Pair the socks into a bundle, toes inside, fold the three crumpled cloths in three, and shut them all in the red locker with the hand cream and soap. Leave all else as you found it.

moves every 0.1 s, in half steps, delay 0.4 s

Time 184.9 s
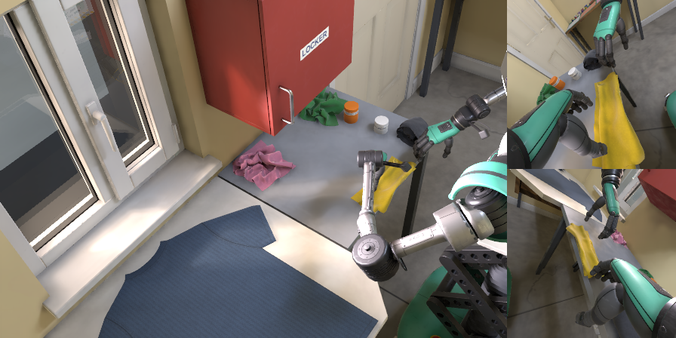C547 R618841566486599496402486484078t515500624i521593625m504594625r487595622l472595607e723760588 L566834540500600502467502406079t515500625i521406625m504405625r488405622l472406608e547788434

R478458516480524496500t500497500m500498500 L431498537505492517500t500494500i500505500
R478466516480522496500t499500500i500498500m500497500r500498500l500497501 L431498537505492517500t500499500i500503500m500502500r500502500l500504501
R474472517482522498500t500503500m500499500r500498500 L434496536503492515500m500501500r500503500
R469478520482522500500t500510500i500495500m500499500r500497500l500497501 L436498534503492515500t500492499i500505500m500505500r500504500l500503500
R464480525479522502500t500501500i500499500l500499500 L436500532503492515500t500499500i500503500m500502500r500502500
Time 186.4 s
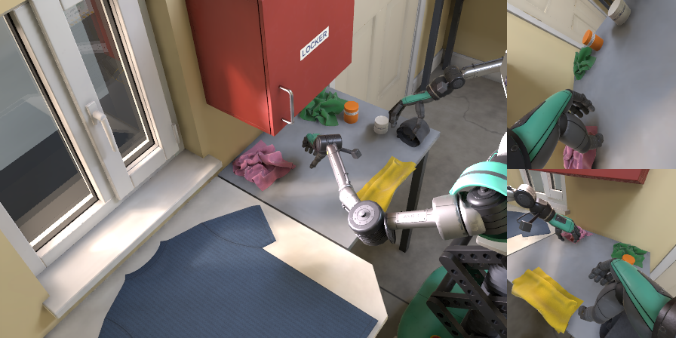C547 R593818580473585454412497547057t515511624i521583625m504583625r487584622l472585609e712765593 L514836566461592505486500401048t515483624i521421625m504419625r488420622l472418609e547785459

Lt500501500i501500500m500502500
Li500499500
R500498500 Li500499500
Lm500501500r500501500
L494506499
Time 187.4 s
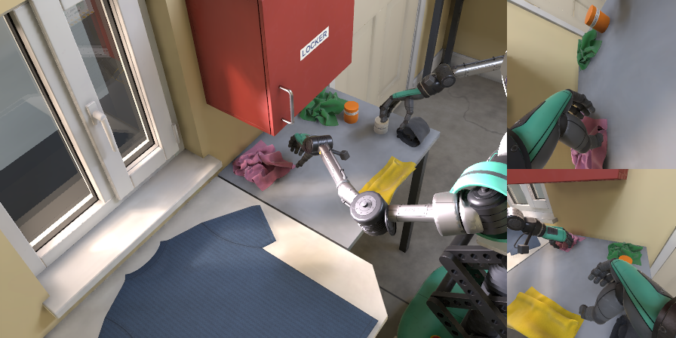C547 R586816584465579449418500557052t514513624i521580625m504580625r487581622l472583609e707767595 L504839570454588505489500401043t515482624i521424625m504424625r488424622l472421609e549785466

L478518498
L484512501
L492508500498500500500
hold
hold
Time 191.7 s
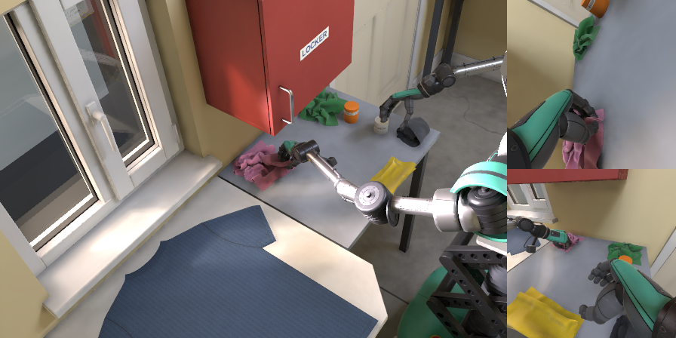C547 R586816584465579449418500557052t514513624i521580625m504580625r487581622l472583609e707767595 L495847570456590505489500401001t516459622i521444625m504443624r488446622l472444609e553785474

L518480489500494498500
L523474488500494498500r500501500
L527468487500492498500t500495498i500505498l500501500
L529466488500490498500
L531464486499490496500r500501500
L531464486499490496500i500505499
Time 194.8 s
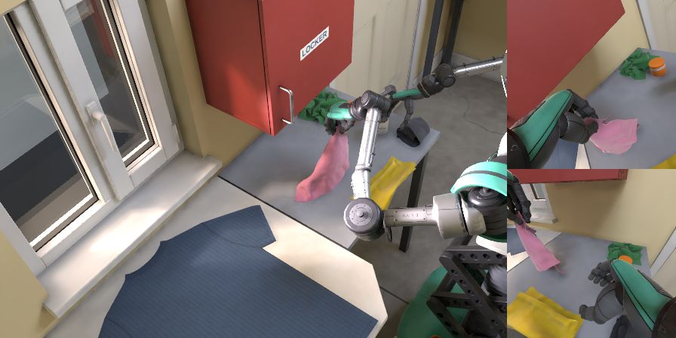C547 R586816584465579449418500557052t514513624i521580625m504580625r487581622l472583609e707767595 L537789553489599505569511428000t515459623i521445625m504445624r488449622l472447609e543776455

hold
hold
hold
L500500500
hold
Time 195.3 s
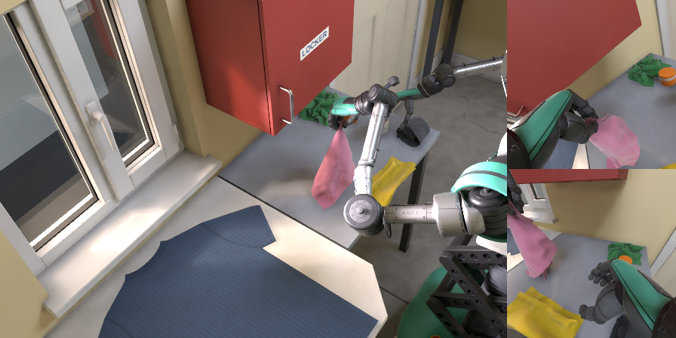C547 R586816584465579449418500557052t514513624i521580625m504580625r487581622l472583609e707767595 L539784553490599509576514437000t515459623i521445625m504445624r488449622l472447609e543775457

hold
hold
hold
hold
hold
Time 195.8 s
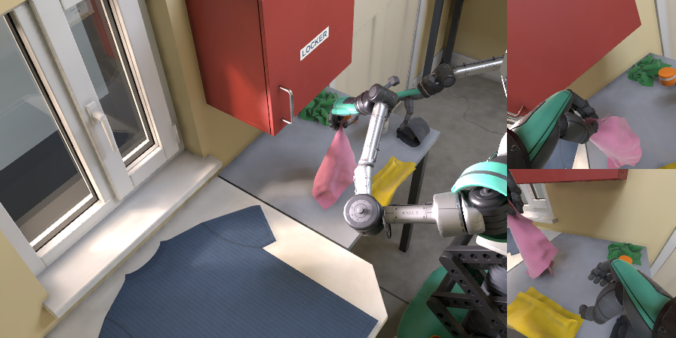C547 R586816584465579449418500557052t514513624i521580625m504580625r487581622l472583609e707767595 L539784553490599509576514437000t515459623i521445625m504445624r488449622l472447609e543775457

hold
hold
hold
hold
hold
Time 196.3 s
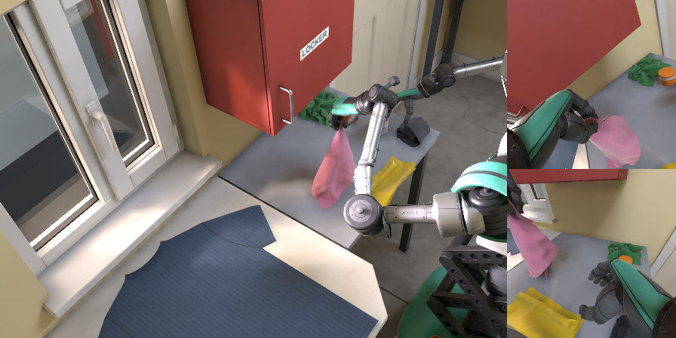C547 R586816584465579449418500557052t514513624i521580625m504580625r487581622l472583609e707767595 L539784553490599509576514437000t515459623i521445625m504445624r488449622l472447609e543775457

hold
hold
hold
hold
hold
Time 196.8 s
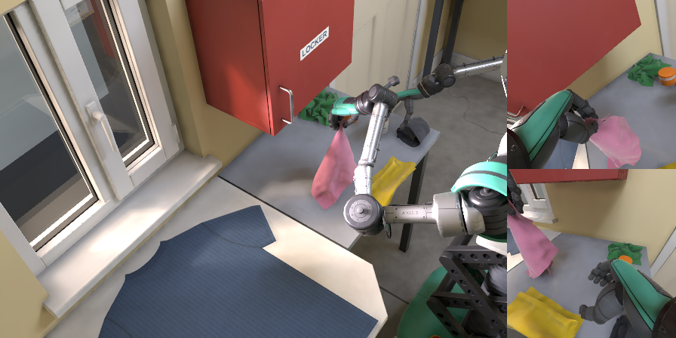C547 R586816584465579449418500557052t514513624i521580625m504580625r487581622l472583609e707767595 L539784553490599509576514437000t515459623i521445625m504445624r488449622l472447609e543775457

hold
hold
hold
hold
hold
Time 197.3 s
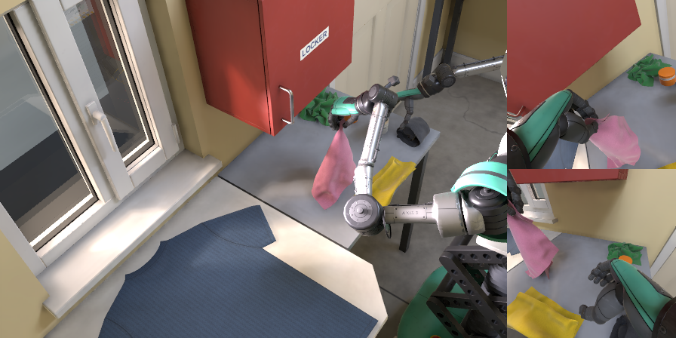C547 R586816584465579449418500557052t514513624i521580625m504580625r487581622l472583609e707767595 L539784553490599509576514437000t515459623i521445625m504445624r488449622l472447609e543775457

hold
R496498497498498502500 L500498500500504500500
R493496496 L498498500500510500500
R491496496495498503500 L498496500498516500500
R487494495495496503500t501500500 L500496500498522500500
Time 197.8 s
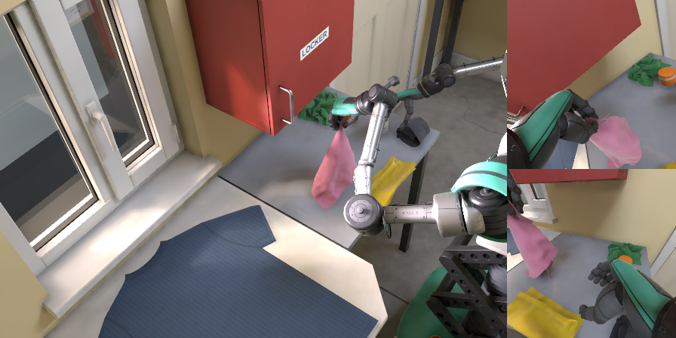C547 R586816584465579449418500557052t514513624i521580625m504580625r487581622l472583609e707767595 L539784553490599509576514437000t515459623i521445625m504445624r488449622l472447609e543775457

R485494495493496503500 L498494500498524500500e496492481
R483492494493496505500 L498496500498526500500
R481490492491496504500 L498494500496530499500
R479492492491496504500 L498496498496534499500
R477490493491496506500 L496492499496534499500
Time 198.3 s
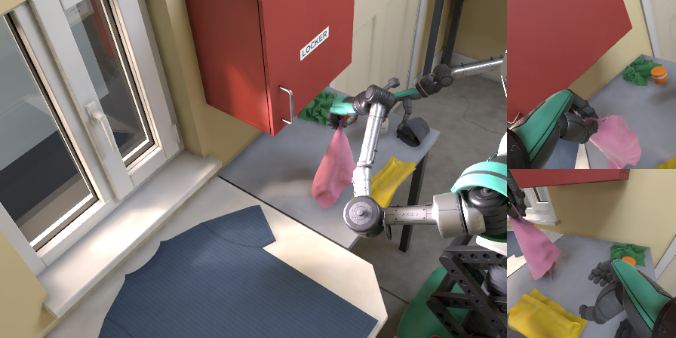C547 R584816583465577446416500555052t515513624i521580625m504580625r487581622l472583609e706768595 L539783553491599509569513428000t515459623i521445625m504445624r488449622l472447609e542775455

R477490491491494506500r500499500 L496494499496536497500
R477490491491494506500 L496492501496536497500
R477492491489494506500 L498494500496538499500m500501500
R477492491489494504500 L498494500496538499500
R475490491491496504500 L496494499496538499500
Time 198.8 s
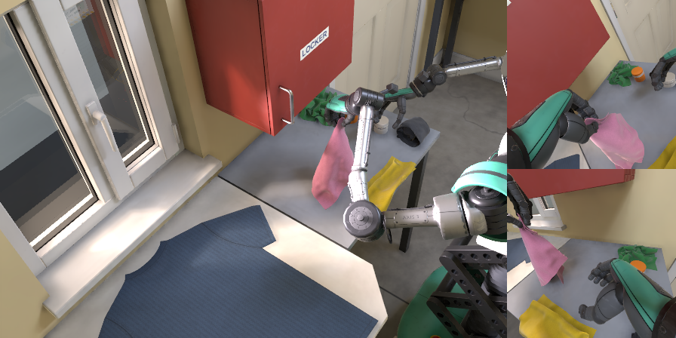C547 R578813581464570439414501552052t515513624i521580625m504580625r487581622l472583609e701771596 L538782553493600507545510411000t515459623i521445625m504445624r488449622l472447609e542774451

R475490491491496506500 L498492502496536499500
R477490491491494506500 L498492502496536499500
R479490492491494504500 L498492502496534497500
R479492494491496504500t500501500l500499500 L498494500496532497500
R481494494491496504500i500499500m500499500 L498496500498530500500
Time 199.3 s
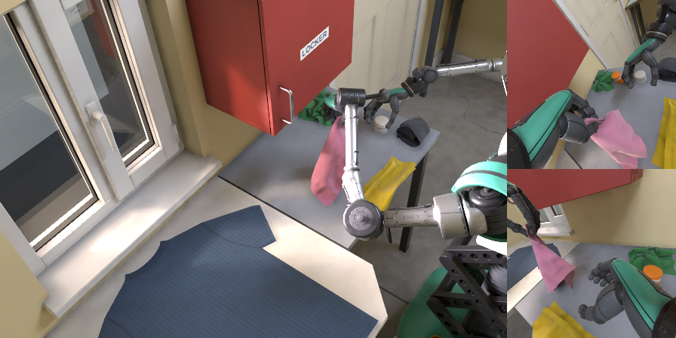C547 R572810579464563431412501547052t515513624i521580625m504580625r487580622l472583609e695775596 L538781553497600505512505401000t515459623i521445625m504445625r488449622l472447609e541773452

R483494493493496505500 L498496500498526500500
R485494495493496505500 L498496500496522499500
R487494495 L500494500498520500500
R491496496496498501500 L500496500498516500500
R495496497 L500498500498512500500
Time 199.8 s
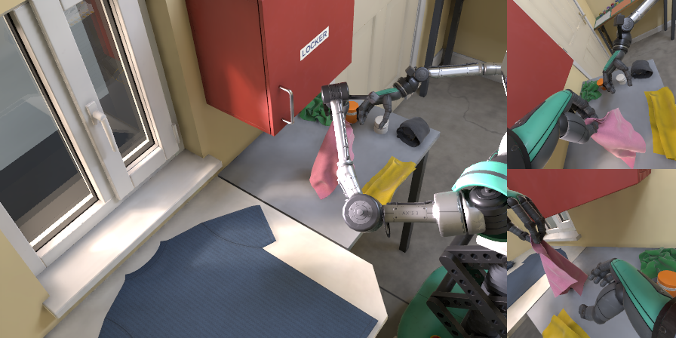C547 R566808577465555424409501542051t515514624i521580625m504580625r487580622l472582609e689779596 L537779553499600502481502402000t515459623i521445625m504445625r488449622l472447609e542771456

R496498497498500502500
hold
hold
hold
hold
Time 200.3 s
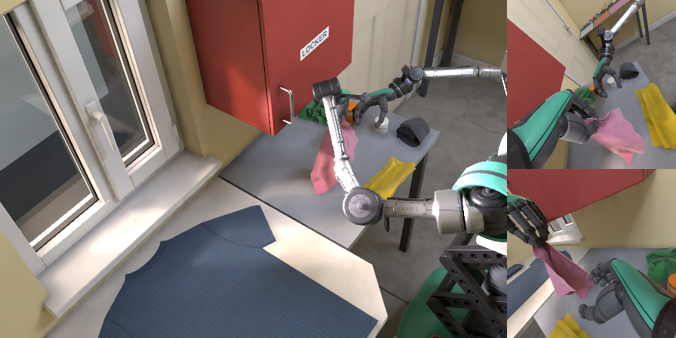C547 R563807576466550421408500540050t515514624i521579625m504579625r487580622l472582609e686781595 L537778553500600500464500407000t515459623i521445625m504445625r488449622l472447609e542770460

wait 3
R494506489500502500500t500502500i500499500m500498500r500498500l500499500
R484512478498504502500t500506500i500497500r500496500l500497500
R478514469495506503500t500502500i500498500r500498500l500499500e488504500
R478516467496508501500t500506500i500497500m500498500r500496500l500497500
R478510467496508501500t501517497i500491499m500494499 L500498500
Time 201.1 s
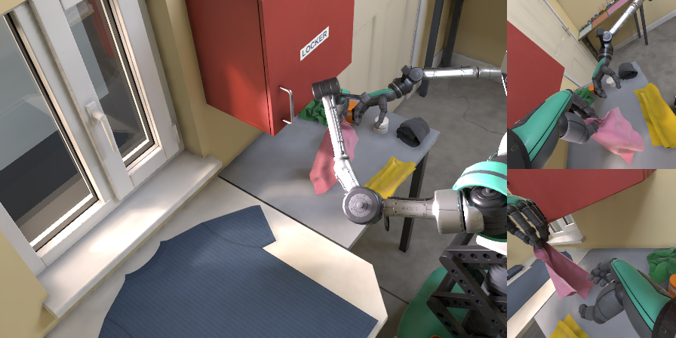C547 R562807576465550420408500540050t515514624i521579625m504579625r487580622l472582609e686782595 L537778553500600500464500407000t515459623i521445625m504445625r488449622l472447609e542769460

R480506467498506502500t500503500i500496500m500496500r500496500l500496500
R484506470t500507499i500495499m500497499
R483504472500504502500t499494502i500500501m500499501r500497500
R486502477t500499500i500499500m499500500l500498500
R491500484498502500500t500505499i500496500m500498500
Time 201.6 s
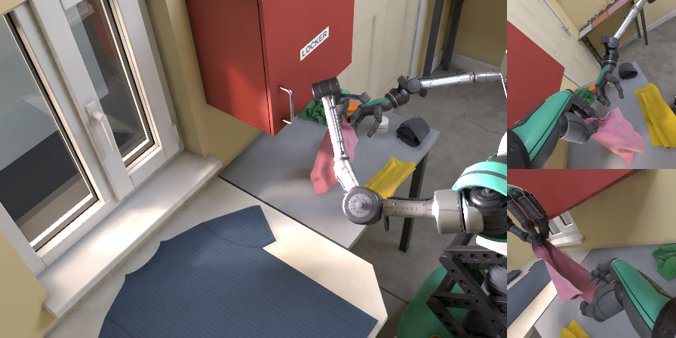C547 R557810568460547421411500545038t516522624i521575625m504576625r488576622l472578609e682783595 L537778553500600500464500407000t515459623i521445625m504445625r488449622l472447609e542770460

Rt500498500i500501500m500499500
R498500498i500501500
hold
Ri500501500
Rt500501500i500498500m500497500r500498500l500497500
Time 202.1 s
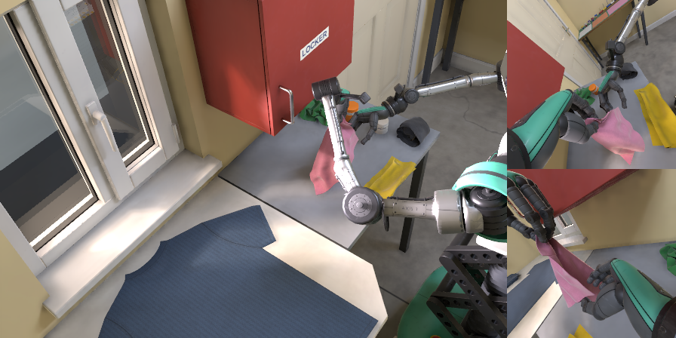C547 R552811562458545422412500547031t515525624i521570625m504573625r488572622l472575609e679783595 L537778553500600500464500407000t515459623i521445625m504445625r488449622l472447609e542770460

Rt500502500i500499500m500499500
Rt500507499i500496499m500498499r500498500
Rt500499500i499500500m499500500
Rt500503500i500498500m500498500r500497500l500497500
Rt500499501i500500501
Rm501500500
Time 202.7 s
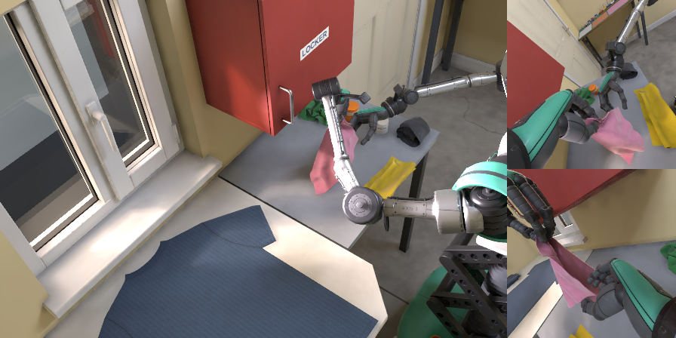C547 R552811561458545422412500548031t515524624i521570625m504570625r488570622l472572609e678783595 L537778553500600500464500407000t515459623i521445625m504445625r488449622l472447609e542770460

Rt500505499i500497499m500499499
Rt500504500i500496500m500496500r500497500l500497500
Rt500503499i500498499m500499500
Rt500499501i500500501m500500501
Rt500499500i501500500m500501500
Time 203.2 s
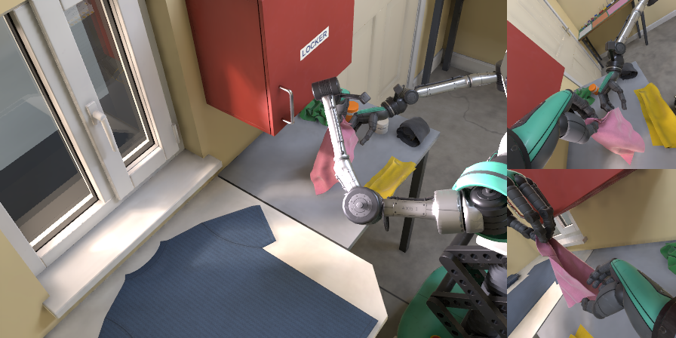C547 R552811561458545422412500548028t515526624i521568626m504569625r488567622l472569609e678783595 L537778553500600500464500407000t515459623i521445625m504445625r488449622l472447609e542770460

Rt500504500i500497500m500499500
Rt500501500i500498500m500498500
Rt500502500m500499500
Rt500505499i500497500m500498500
Rt500501500i500498500m500498500r500498500l501498500
Rm499500500
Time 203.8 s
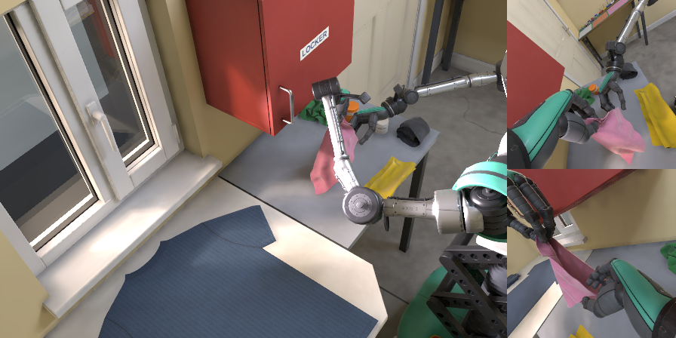C547 R552811561458545422412500548022t515529624i521565625m504567625r488564622l472566609e678783595 L537778553500600500464500407000t515459623i521445625m504445625r488449622l472447609e542770460

Rt500503499i500497499m500499499
Rt500498500i500499500m499500500
Rt500503499i500498499m500499500r500497500l500497500
Rt500498501i500500501
Rt500501501i500499500m500496500
Rm500496500
Rt500499500m500498500
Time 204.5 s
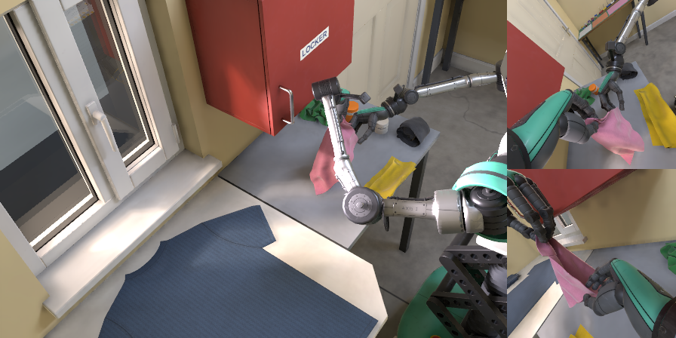C547 R552811561458545422412500548013t515534623i521560625m504564625r488562622l473564609e678783595 L537778553500600500464500407000t515459623i521445625m504445625r488449622l472447609e542770460

Rt500504499i500497500
Rt500502500i500499500m500498500r500498500l500498500
Rt500501500i500501500m501500500
Rt500504499i500498499m500498500r500498500
Rt500501500i500499500m500497500
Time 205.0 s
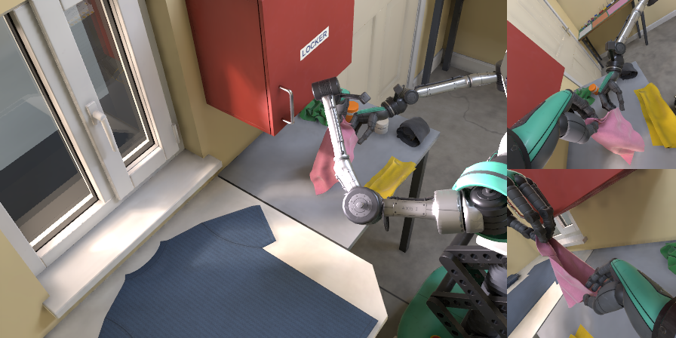C547 R552811561458545422412500548011t515534624i521559625m504561625r488560622l473561609e678783595 L537778553500600500464500407000t515459623i521445625m504445625r488449622l472447609e542770460

Rt500503500m500499500
Rt500505498i500498499m500499499
Rt500499500i500501500m500500501
Rt500502499i500499500m500498500r500495500l500495500
Rt500505499i500497500m500497500
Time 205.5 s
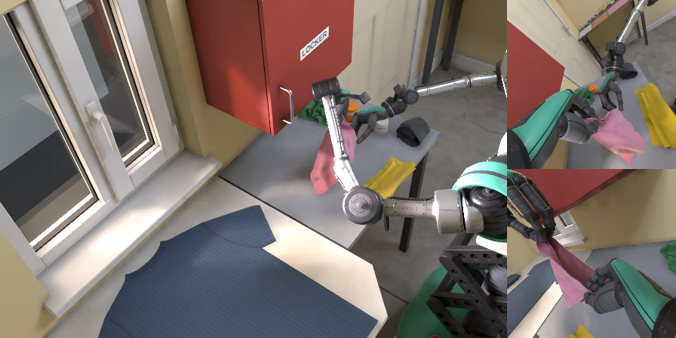C547 R552811561458545422412500548005t515537624i521557625m504558625r488557622l473560609e678783595 L537778553500600500464500407000t515459623i521445625m504445625r488449622l472447609e542770460

hold
hold
Rt501504499i499497499m500499500r500499500l500499500
Rt501505499i499496499m500499500r500499500l500499500
hold
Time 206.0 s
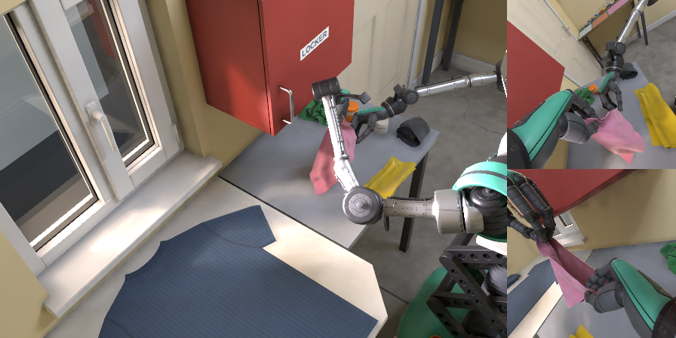C547 R552811561458545422412500548000t515542622i521555625m504556625r488553622l473555609e678783595 L537778553500600500464500407000t515459623i521445625m504445625r488449622l472447609e542770460

Rm500498499r500499500l500499500
Rt501505498i500495498r500498500l500498500
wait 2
R504492501504500499500 L497504495500498500500
R505482505509502498500 L496510491498496498500
R504474509513502495500 L493514486499494496500
R506470509516502493500 L491518484499494494500
R507466507518502491500e502458513 L491520484497492493500
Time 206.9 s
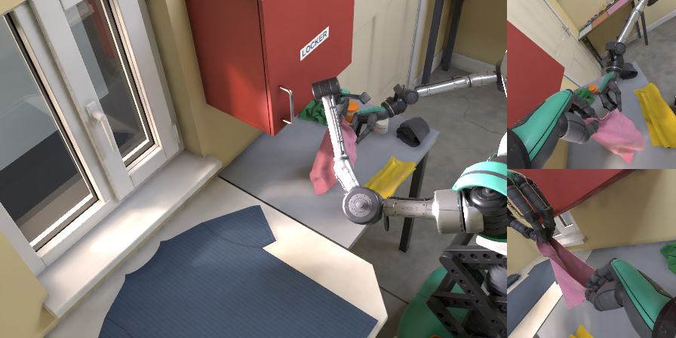C547 R552811561458545422412500548000t515543623i521555625m504554624r488550622l472552609e678783595 L537778553500600500464500407000t515459623i521445625m504445625r488449622l472447609e542770460

R507464507520502492500 L489522483498490491500
R507460507522502492500 L489524483498490491500
R507460507524502491500 L489524483498488491500
R505458507524504491500 L493522486498488491500e498506477
R505460507524504491500 L495522487498490491500
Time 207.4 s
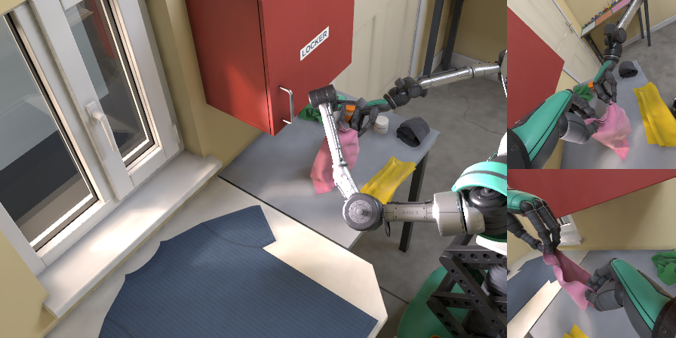C547 R554805563459557428413499549000t515543623i521555625m504554624r488550622l472552609e679774598 L535783549504600499469500405000t515459623i521445625m504445625r488449622l472447609e542772456

R504462503522502490500 L494520489498490491500
R502466500522502490500 L497518493498490491500
R498470498522502492500 L499516496498490491500t500497500i500503499m500499500r500498500l500498500
R497472495522500492500 L500514498500490492500t500503501i500499500m500497500r500494500l500494500
R497472495522500492500 L502514498500490492500t500511501i500492500m500491500r500489500l500489500
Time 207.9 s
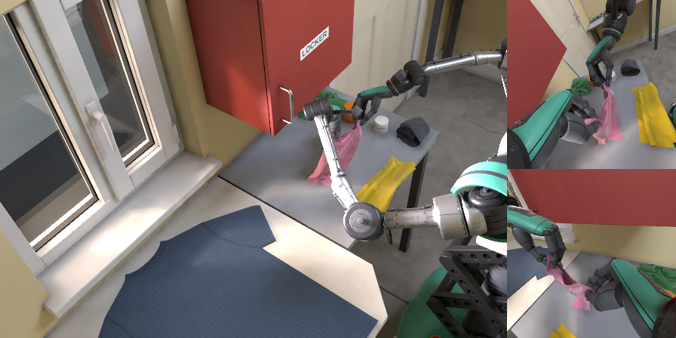C547 R555795566463574444414496551000t515543623i521555625m504554624r488550622l472552609e678766600 L533789545513599497479500402000t515459623i521445625m504445625r488449622l472447609e542775451

R497474493522502492500 L502514500500490490500t500506501i500496500m500497500r500494500l500494500
R499476496520502492500e476470497 L502510500500490490500t500509501i500492500m500493501r500491500l500492500
R499476496518500493500 L500506498498492489500t500503500i500497500m500498500r500496500l500496500
R498476498518502493500 L497502493498492487500t500508500i500492500m500492500r500491500l500491500
R499478496518504493500 L494498491501490486500t500502500i500499500m500498500r500498500l500498500
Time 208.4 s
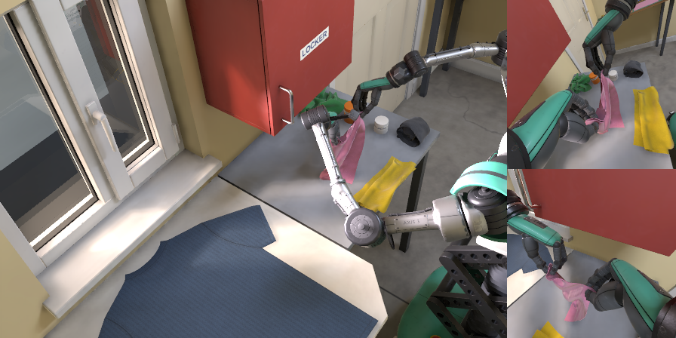C547 R555788567469587461414492551000t515543623i521555625m504554624r488550622l472552609e673760600 L533794544521598497488500401005t515462624i521443625m504442625r488443622l472441609e542778448

R498480498513504495500 L490496488501490486500t500506500i500494500m500494500r500494500l500494500
R498484498511502496500 L490496488500492488500t500510500i500491500m500491500r500491500l500491500
R500490500 L495498493i500490500m500490500
hold
hold
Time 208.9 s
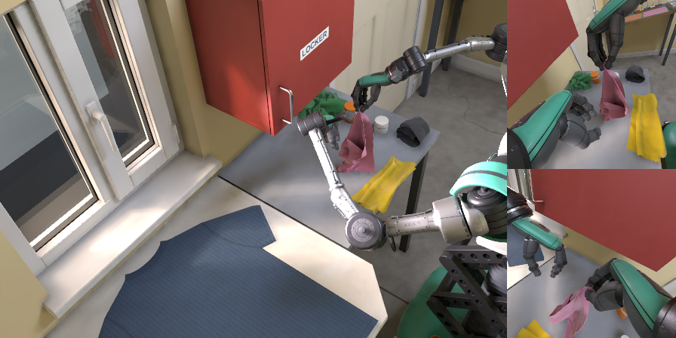C547 R555782566474594477415489551000t515543623i521555625m504554624r488550622l472552609e667753599 L532795544532595499497500400024t515472624i521433625m504433625r488433622l472431609e543779447

hold
hold
hold
hold
hold
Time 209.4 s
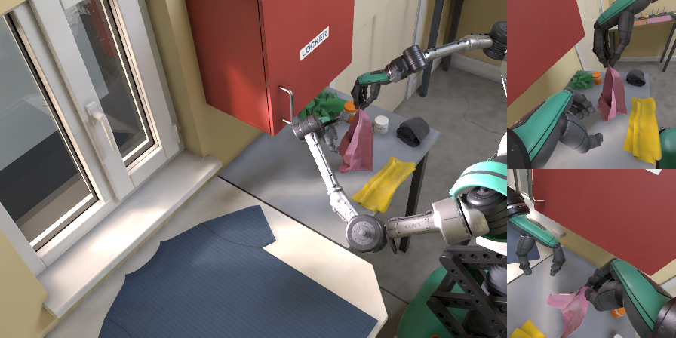C547 R555780566476595482415488552000t515543623i521555625m504554624r488550622l472552609e665752598 L531794542537593501501500400043t515482624i521424625m504423625r488424622l472422609e543780446

hold
hold
hold
hold
hold
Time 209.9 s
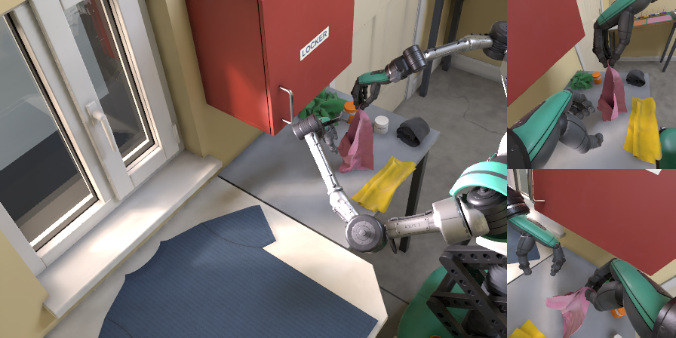C547 R555780566476595482415488552000t515543623i521555625m504554624r488550622l472552609e665752598 L531794542537593501501500400044t515482624i521424625m504423625r488424622l472422609e543780446

hold
hold
hold
hold
hold
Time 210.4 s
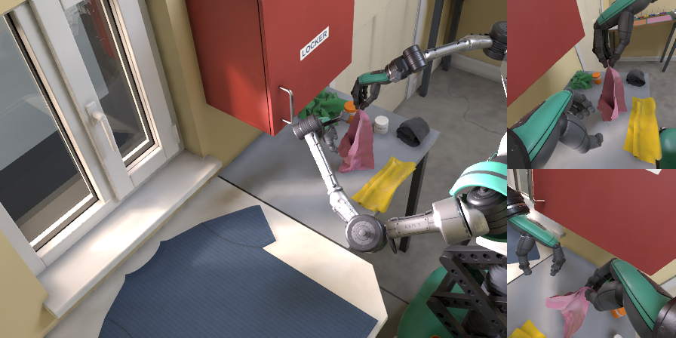C547 R555780566476595482415488552000t515543623i521555625m504554624r488550622l472552609e665752599 L531794542537593501501500400044t515482624i521424625m504423625r488424622l472422609e543780446

hold
hold
R500466498506500501500 L497500495501494494500t500501500r500499500l501499500
R501432496512502500500 L496502491502490490500i500499500
R501406494516502501500 L494502489505486487500
R503400495518502500500e480442486 L495504487506484483500t500501500m500499500r500499500l500499500
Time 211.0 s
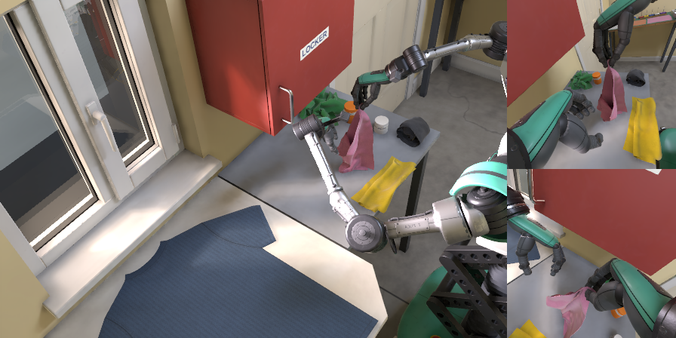C547 R555780566476595482415488552000t515543623i521555625m504554624r488550622l472552609e665752599 L531794542537593501501500400044t515482624i521424625m504423625r488424622l472422609e543780446

R503412495516502501500 L493506484506480479500
R501436496510502500500 L491506482509476477500t500501500i500499500
R500464498506500499500 L489506482509476475500
L491506482507476475500t500501500m500499500r500499500l500499500
R500496500 L491508482507474475500
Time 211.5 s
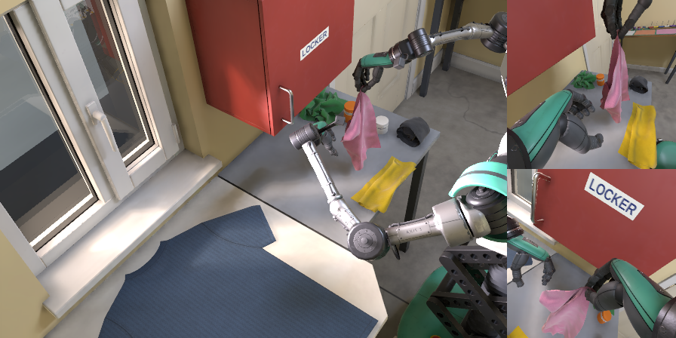C547 R555760566475597495416481551000t515543623i521555625m504554624r488550622l472552609e661743597 L530795540547588508512503401045t515483624i521423625m504423625r488422622l473421609e543782442

L492508480509474475500i500499500
L494508480509476475500
L493506482507478477500t500501500r500499500l500499500
L495506485506480479500
L497504487506482481500t500501500i500499500m500499500
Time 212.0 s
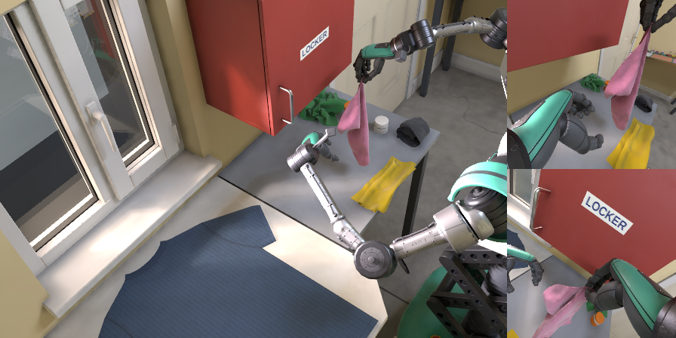C547 R555753566475597499416480550000t515543623i521555625m504554624r488550622l472552609e659738595 L528797536562574527536504407047t515484624i521422625m504422625r488421622l473419609e546787431

L496504489505486485500
L497502493504490491500
hold
L500500498
hold
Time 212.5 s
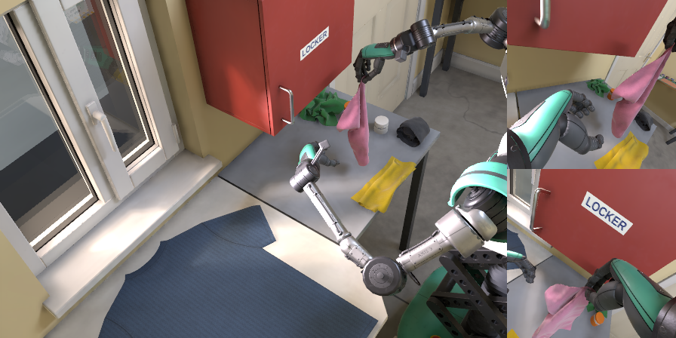C547 R555753566475597499416479550000t515543623i521555625m504554624r488550622l472552609e659738595 L527798532568559544554501416049t515485624i521421625m504421625r488421622l473419609e551790422

hold
hold
hold
hold
hold
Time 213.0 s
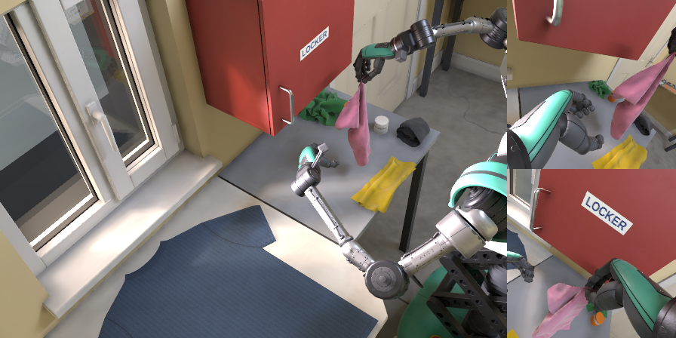C547 R555753566475597499416479550000t515543623i521555625m504554624r488550622l472552609e659738595 L526798532568556547557500418049t515485624i521421625m504421625r488421622l473419609e552791419

hold
hold
hold
hold
hold
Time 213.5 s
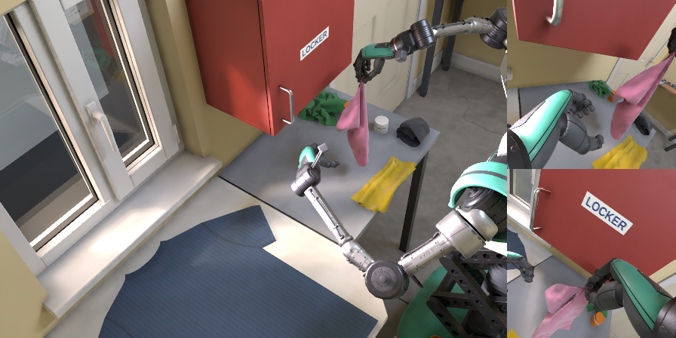C547 R555753566475597499416479550000t515543623i521555625m504554624r488550622l472552609e659738595 L526798531568556547557500418049t515485624i521421625m504421625r488421622l473419609e552791419

hold
hold
L499500504507500495500
L496500509514500491500i500501500m500501500
L495502515521500486500
L498502520524502482500t500499500m499500500
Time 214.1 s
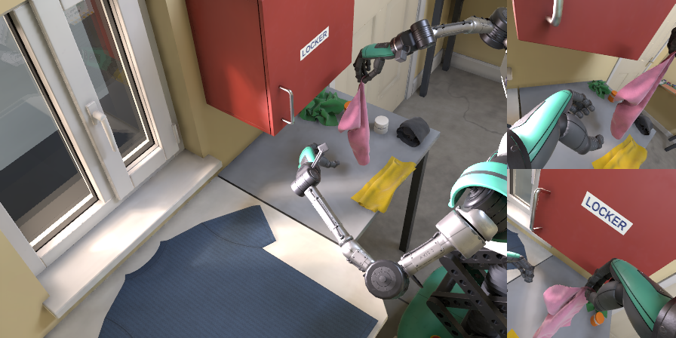C547 R555753566475597499416479550000t515543623i521555625m504554624r488550622l472552609e659738595 L526798531568556547557500418049t515485624i521421625m504421625r488421622l473419609e552791419

L498502522526502483500m500501500e515532527
L499502524528502481500m500501500r500501500l500501500e518534532
R502498500 L501502525530500482500e521536537
L505504526528500481500
L505500527524502482500i500501500
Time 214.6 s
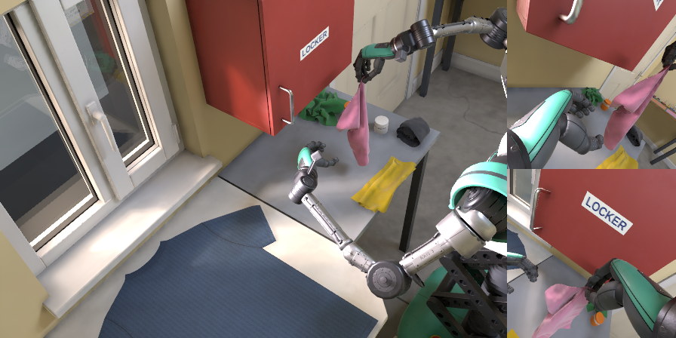C547 R555753566475597499416479550000t515543623i521555625m504554624r488550622l472552609e659738595 L526798535574540554556507417049t515485624i521421625m504421625r488421622l473419609e554797423

L507502528521502486500i499500500r500501500l500501500
L509498524516500491500t500499500i500501500
L514500523509500494500t501500500r500501500l500501500
L518496522505500497500t501495500i500502500m500501500
L522496525t500498500i500502500m500502500r500502500l500501500
